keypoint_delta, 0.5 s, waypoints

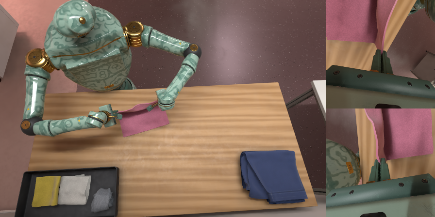R -271 981 356, 21 85 48, 28 42 -86, 3. L -17 970 435, -15 89 43, -28 -45 85, 3. Base. Camera 1108, 0 93 36, 100 0 0

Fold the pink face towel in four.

R517523448493487519490487528 L518523450494486519496494514 B500500500
